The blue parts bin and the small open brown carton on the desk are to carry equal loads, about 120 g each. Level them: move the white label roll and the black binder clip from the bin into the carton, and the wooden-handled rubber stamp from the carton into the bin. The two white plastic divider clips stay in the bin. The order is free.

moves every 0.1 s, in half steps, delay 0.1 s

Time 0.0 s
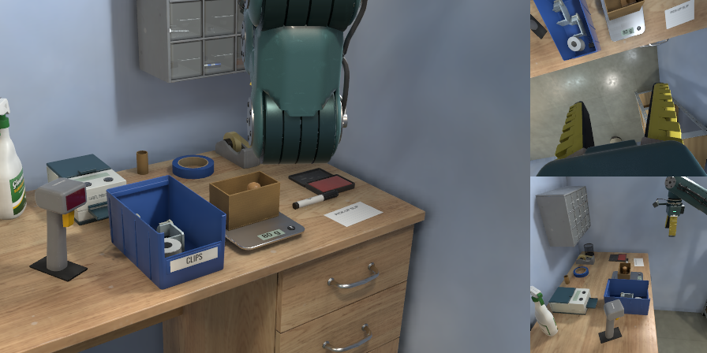C524 R513584537500600500580500560092e506550466

hold
B500497503
B500488511
B500476522
B499465532
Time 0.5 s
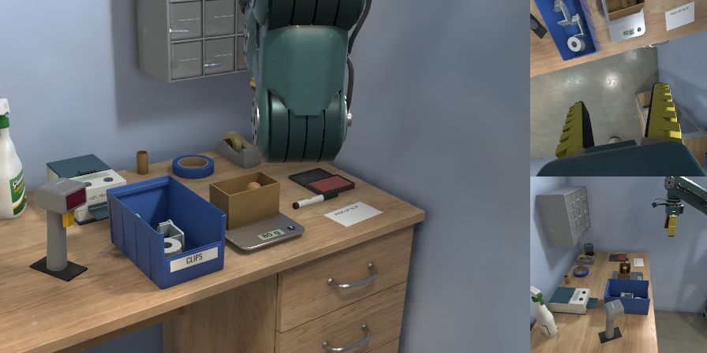C524 R513585539500600500579500561092e507550467

B498455541
B497447548
B494441554
B491437557
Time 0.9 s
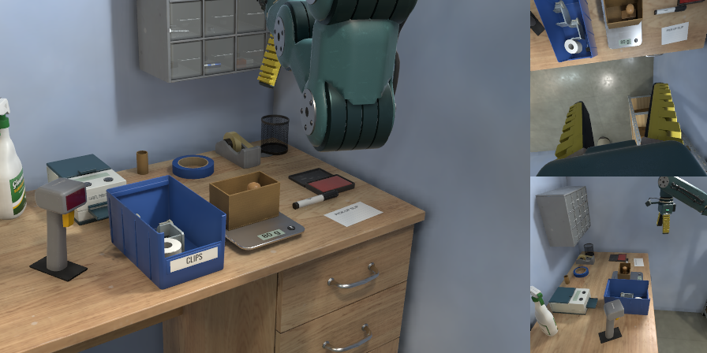C524 R515584552500600500569500573092e522550481

B489436559
B486438558
B484443554
B483449549
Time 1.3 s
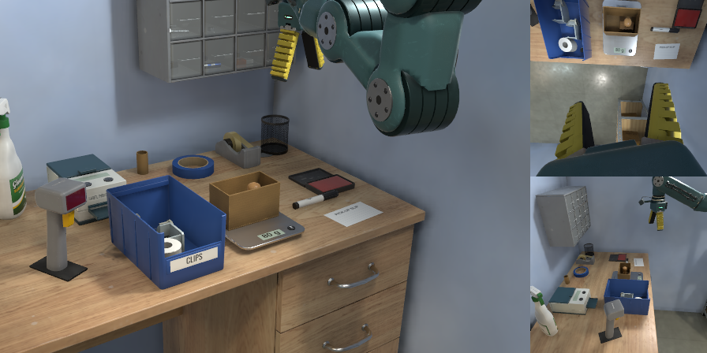C524 R519584563500600500557500582092e534550492

B484457542
B486467534
B490477524
B494487514
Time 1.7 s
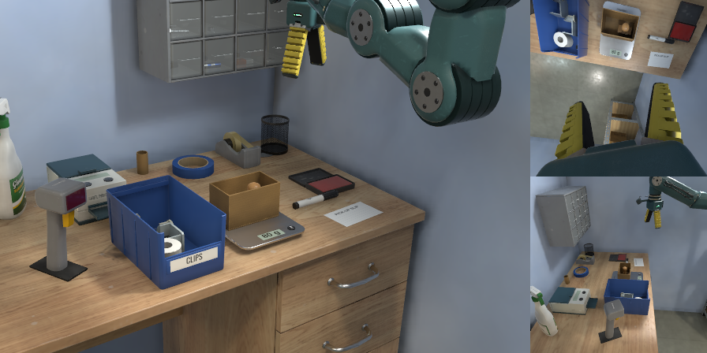C524 R522584569500600500546500589092e546550501

hold
hold
hold
hold
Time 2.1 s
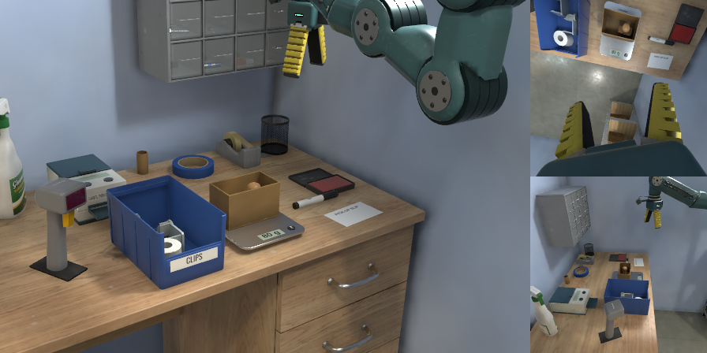C524 R522584569500600500545500589092e548550503

hold
hold
R489508515506506501460
R478518530513514503460
R467526544517520504460
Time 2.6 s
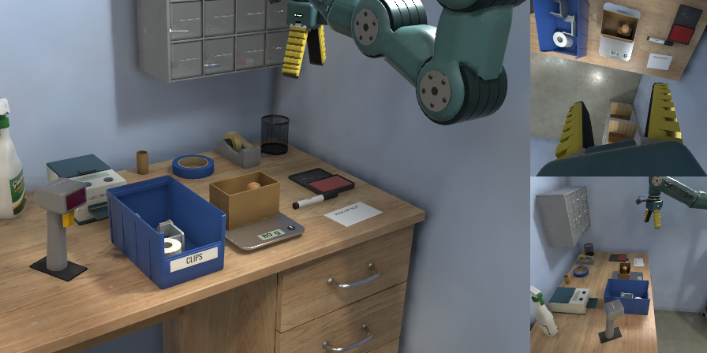C524 R520586572500600503548497588085e547551504

R463530553522524505463
R459532556524526507500
R459532556526526506500
R458532559526526506500
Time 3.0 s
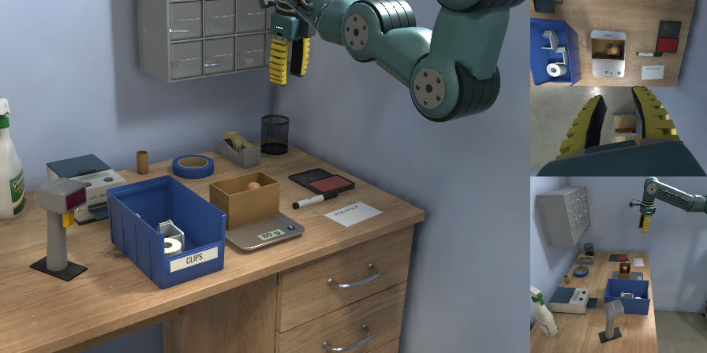C524 R513592581498599516561489578043e544553506

R458532559526528506500
R459532556526526506500
R460530552524524507500
R469524544520520506500
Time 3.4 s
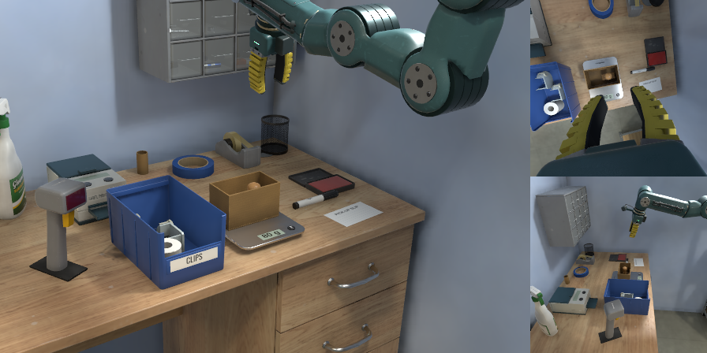C524 R503600595499593536578478559043e538556510

R478516532515514505500
R489508515
R497504505504502501500
hold
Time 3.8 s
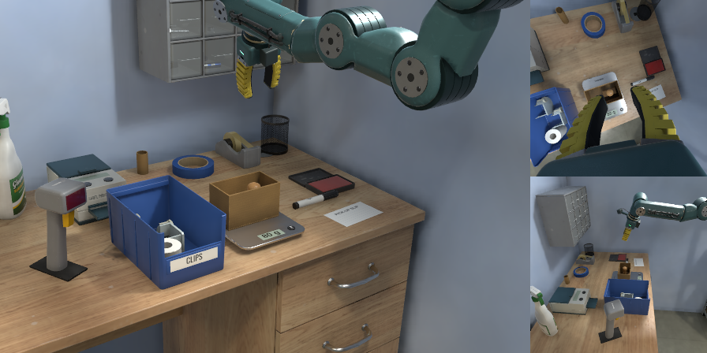C524 R499603600500590543583476550043e535557511

R500500500
hold
R500506500e500512500
R500516500
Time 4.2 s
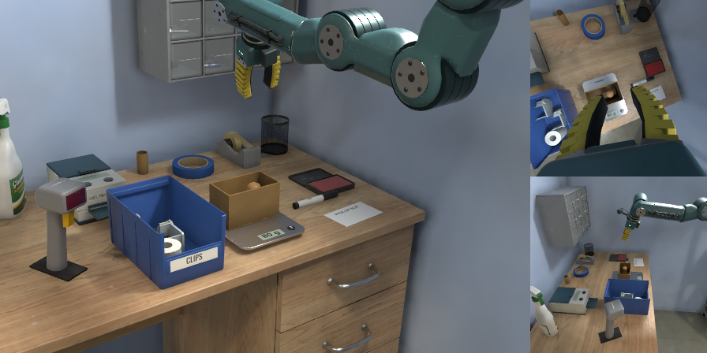C524 R499603601500590544583475550043e535558511

R500526500e500532500
R500536500e500542500
R502550498e500548500
R500554500e500546500
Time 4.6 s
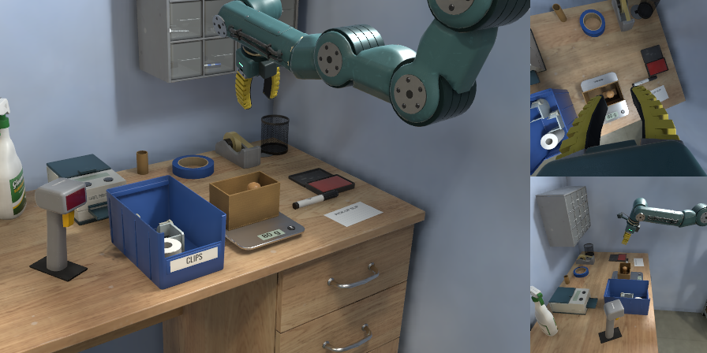C524 R499610600500590544583475550043e535564511

R500550502e500546500
R500546500e500544500
R500542500e500542500
R500538500e500540500
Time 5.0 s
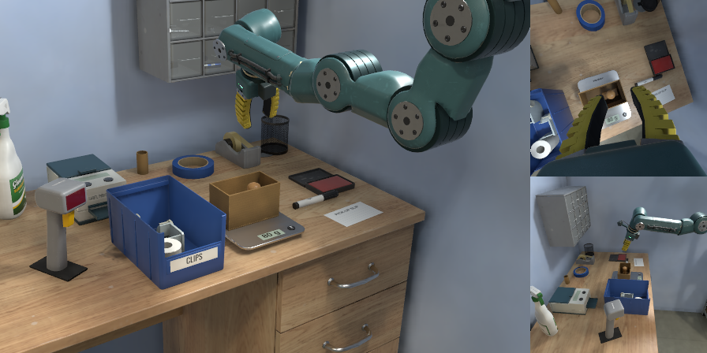C524 R499622601500590544583475550043e535576511

R500538500e500540500
R500540500e500540500
R500540500e500540500
R500540500e500540500
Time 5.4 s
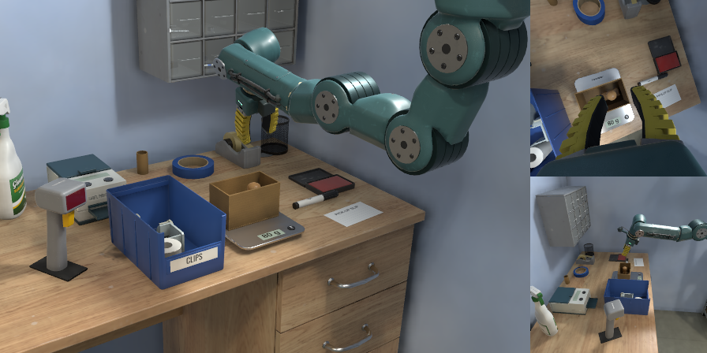C524 R499631601500590544583475550043e536585511

R500536500e500538500
R500536500e500538500
R500538500e500540500
R500540500e500540500
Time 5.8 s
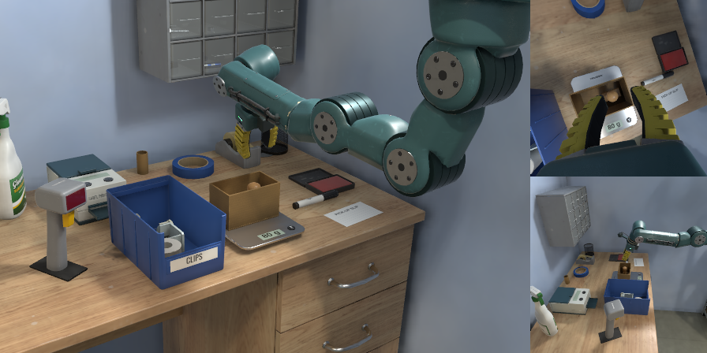C524 R499639601500590544583475550043e536593511

R500538500e500538500
R500536500e500536500
R500534500e500534500
R500530500e500532500
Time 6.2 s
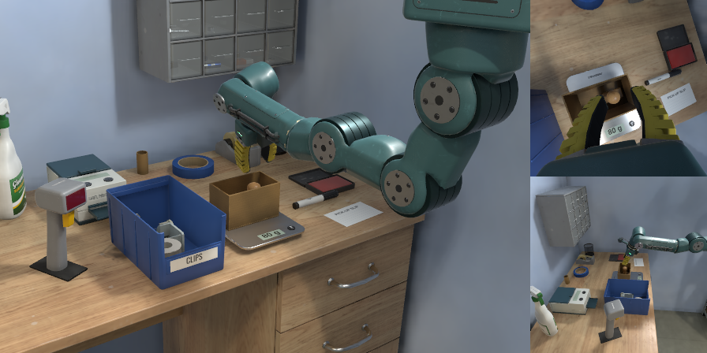C524 R499647601500590544583475550043e536601511

R500520500e500528500
Re500516500
hold
hold
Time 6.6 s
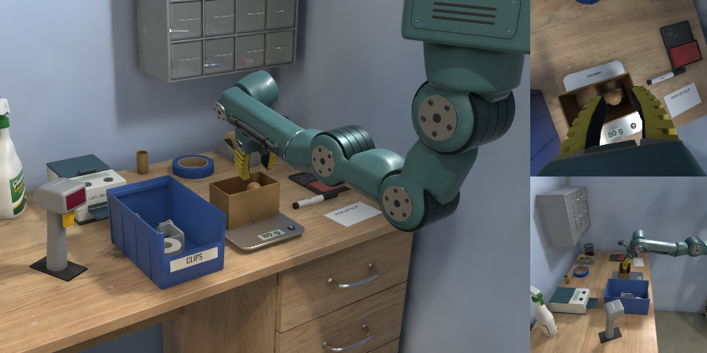C524 R499649601500590544583475550043e536605511

hold
hold
R496520501
R492538500498502500500
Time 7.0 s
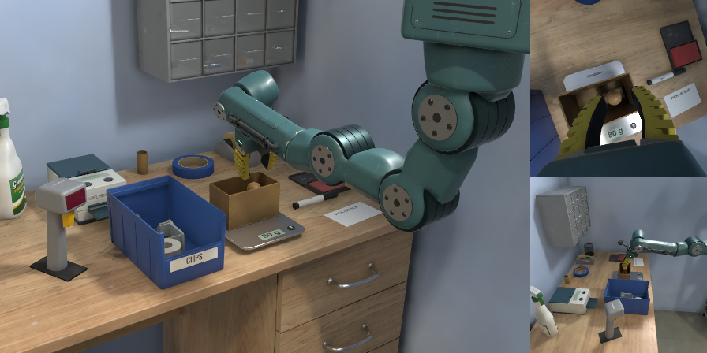C524 R499651601500590544583475550043e535605511

R494540499
R496532501
R500532500
R500532500
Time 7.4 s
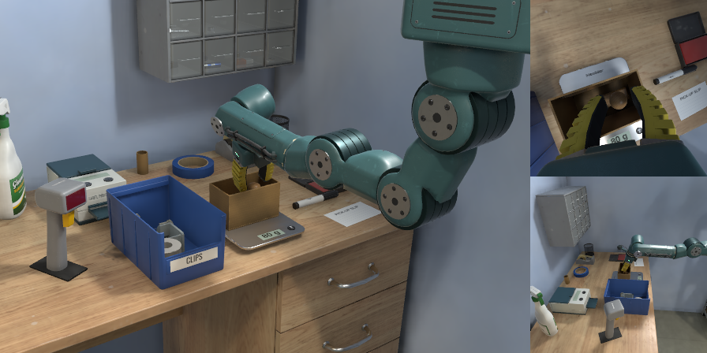C524 R498658601501590543584476549043e535607511

R500530500
R500526500
R502518500
hold
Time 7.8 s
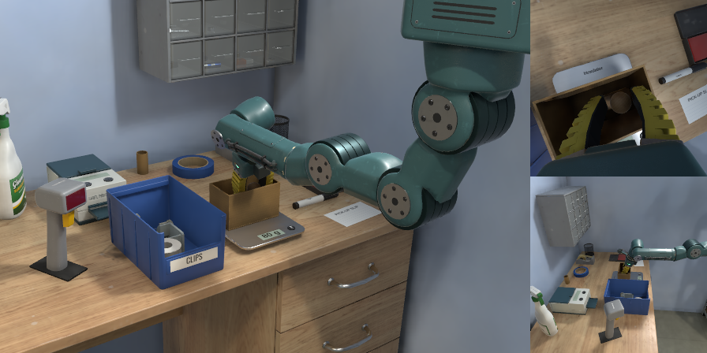C524 R498664601501590543583476549043e535609511

hold
R500498500500500500478
hold
R500500500
hold
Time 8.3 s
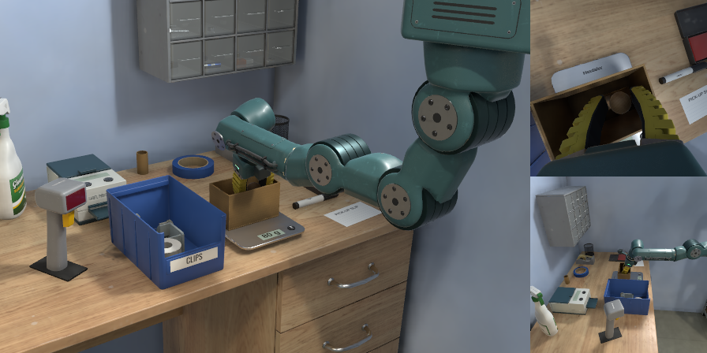C524 R498664601501590543584476549036e535609511

hold
R500502500500500500495
hold
hold
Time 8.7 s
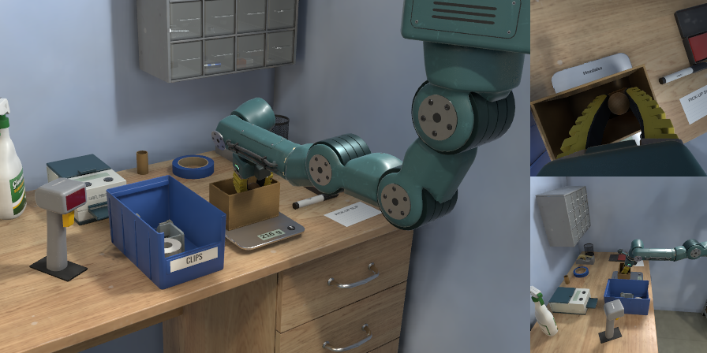C524 R498664601500590543584476549024e535609511

R495480497
R493456495
R493428497
R496412499
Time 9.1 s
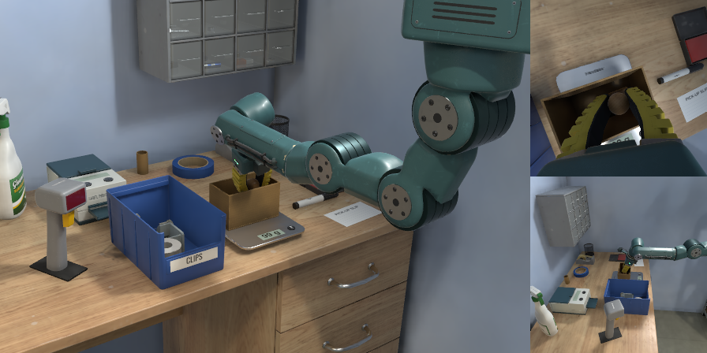C524 R498660600500590543584476549024e535608511

R494400499
R484402493
R454430478
R424464462
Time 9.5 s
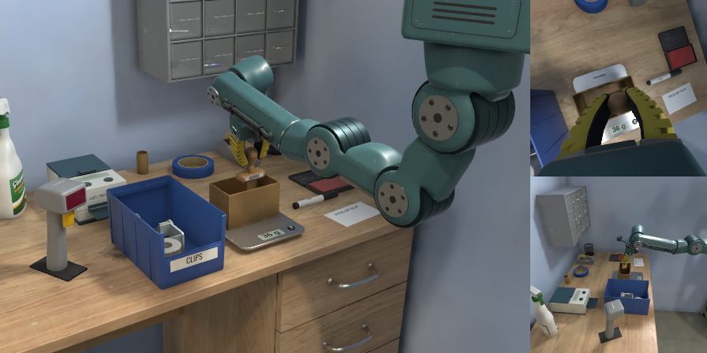C524 R494637599500590544584476549024e531599511

R407490451
R405496450500498500500
R405500452
R403500452
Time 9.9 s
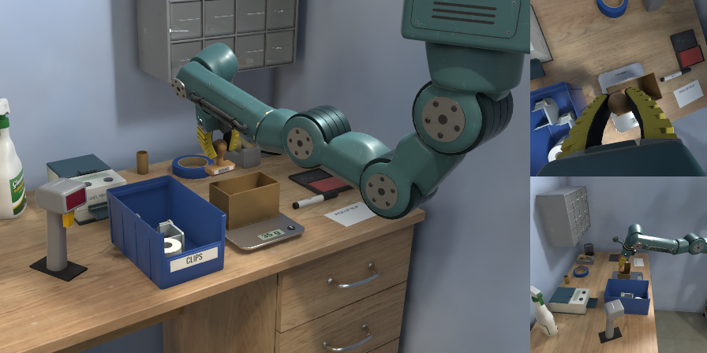C524 R477635590501590543583475550024e523596508

R405500452
R409500453
R428500463500498502500
R449498475
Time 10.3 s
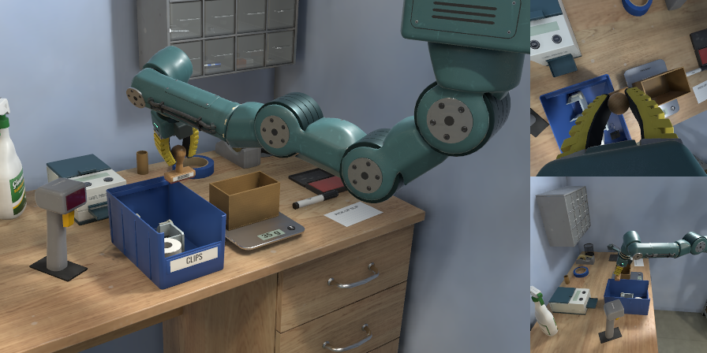C524 R455635578501590543583475550024e509588504

R477500487
hold
hold
hold
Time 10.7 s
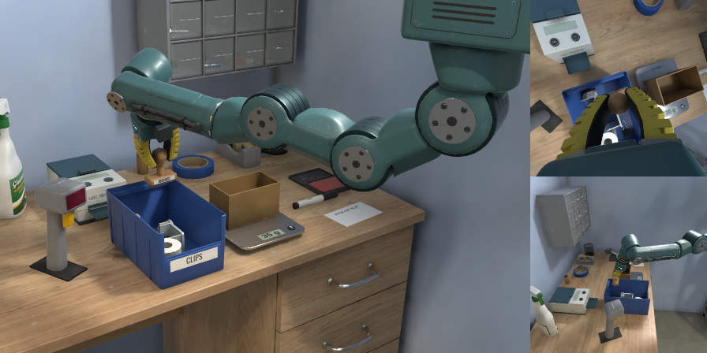C524 R450635575500590543583476550024e507587504

Re495534503
hold
hold
R500526502
R502554502500502500500
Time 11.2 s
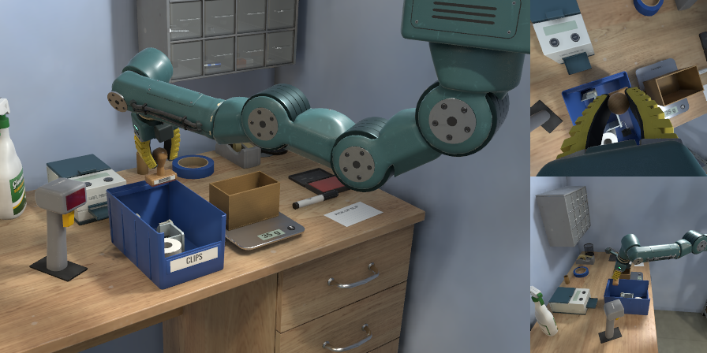C524 R450637576500590543583476550024e508588504

R504574501
R500580500
R498584500
R498580498
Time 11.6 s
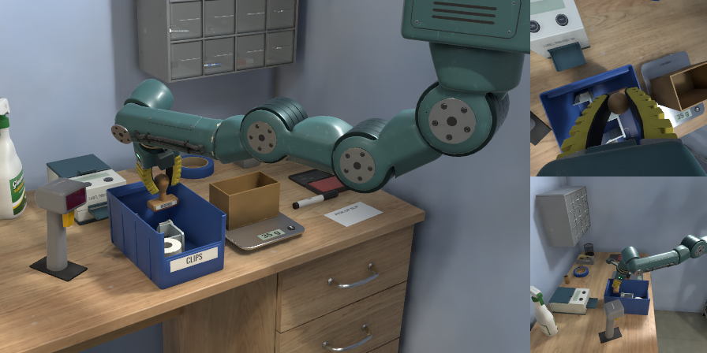C524 R450654576501590543583475550024e507594504

R500568500
R500554500
R498538500
R498526500
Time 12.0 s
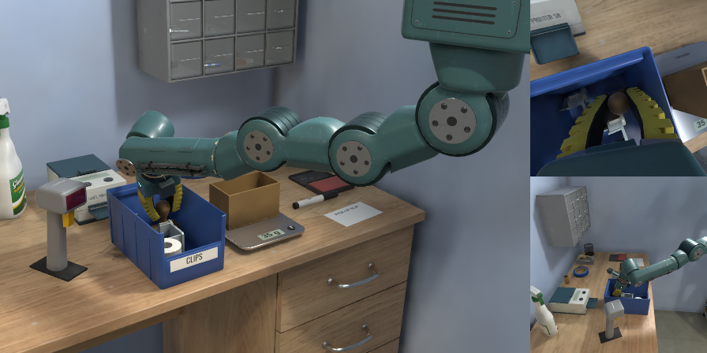C524 R451667576501590543583475550024e506597505

R498514500
hold
hold
R502502500500500498513
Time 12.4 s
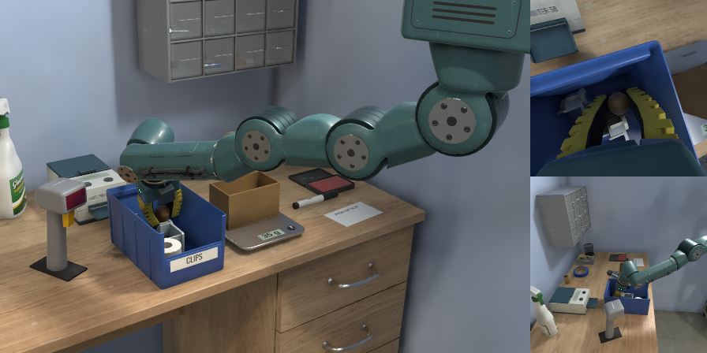C524 R450668576500590544583476550024e505597505

hold
hold
hold
hold
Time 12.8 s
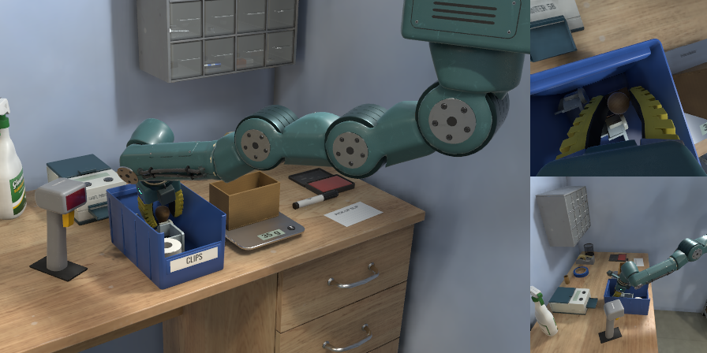C524 R450669576501590543583475550037e505596505

hold
hold
R500476498e509520494
R500452498500502502500
R502450491497512503500
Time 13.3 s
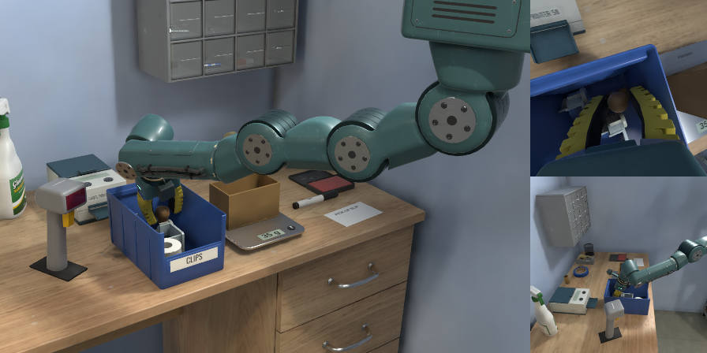C524 R450663576500590544584476549037e507599504

R505460487491522504500
R504462481487528507500
R507466478487532507500
R507474470487532505500
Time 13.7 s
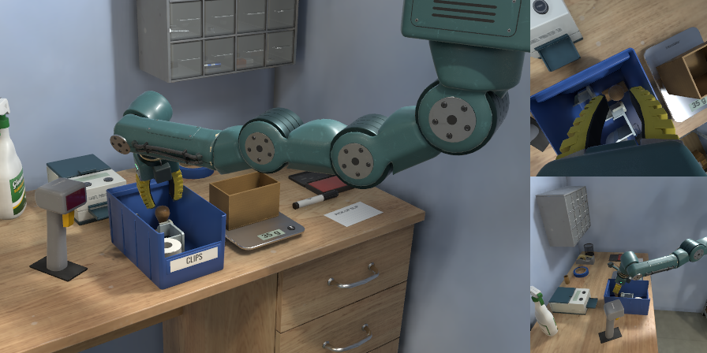C524 R451655572504593536593483533037e507597504

R506478464487532505500
R509482459487532507500
R513486456487532507500
R512488454485532505500
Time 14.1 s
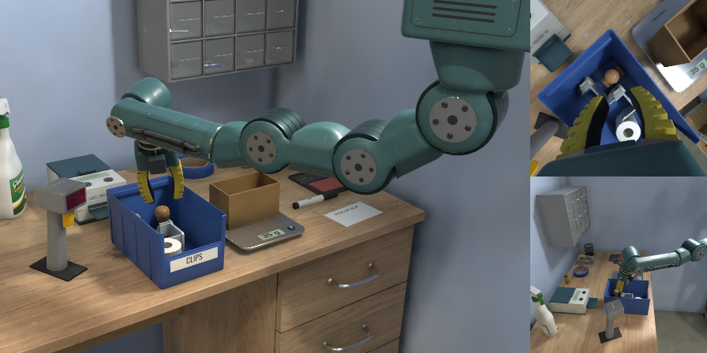C524 R453651563506596526599491511037e508598502

R510488455485532505500
R508488455487532507500
R510490455487532507500
R510488455485532507500
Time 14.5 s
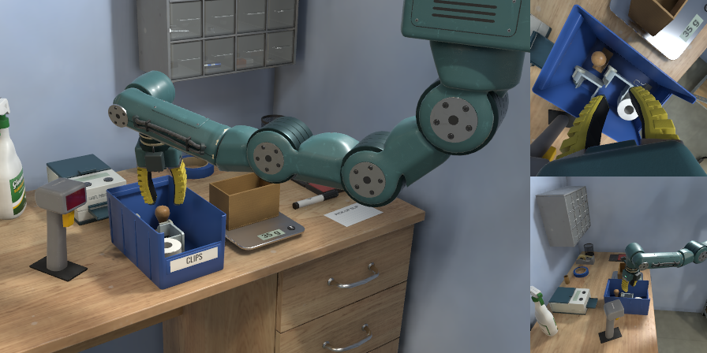C524 R455649554506599516599496491037e510600500

R511488457485532505525
R509494459487532505500
R507504466487530507500
R506530472491520504500
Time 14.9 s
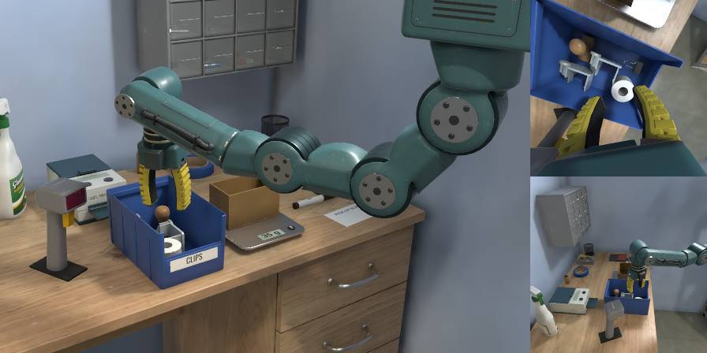C524 R457647544502600504594499465061e514604497

R506554480494510501500
R503558487
R502546498
R498526502
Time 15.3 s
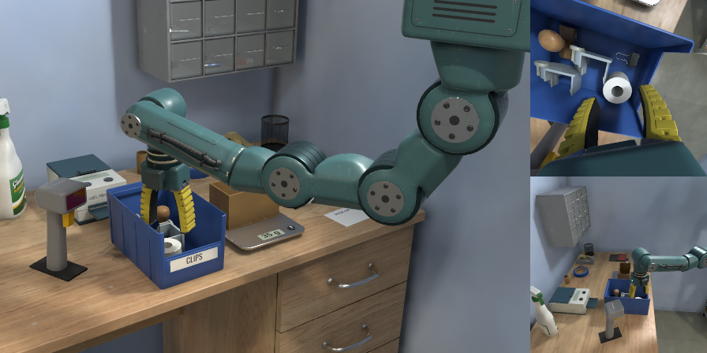C524 R458657542502600501592499461063e516608496

hold
hold
hold
hold
R495514497500506500500
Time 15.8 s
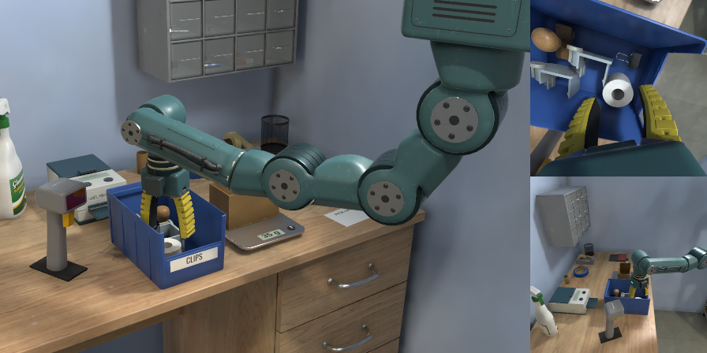C524 R458659542502600501592499461063e516609496

R493528495500510500500
R493532497
R496528501500502500500
R500528500
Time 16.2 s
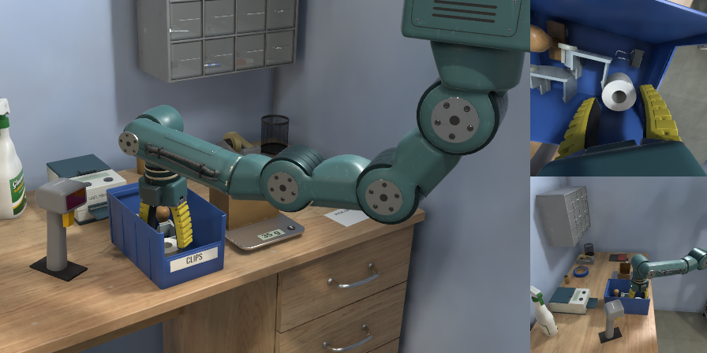C524 R457665541502600501590498457063e515610496

R502528500
R502526500
R500522500
R498514500
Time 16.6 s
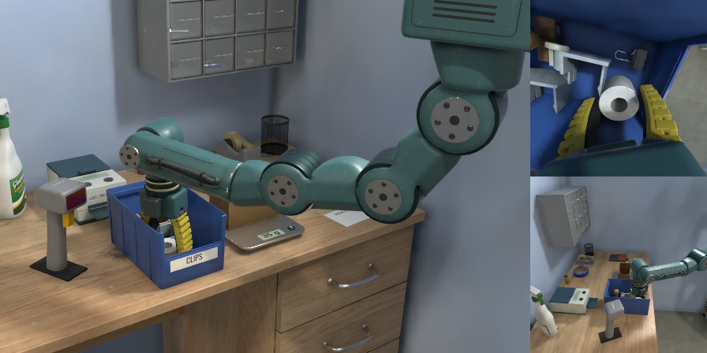C524 R457670541502600501590498457063e516611496

hold
R500500500
R500500500500500500460
R500500500500500500460
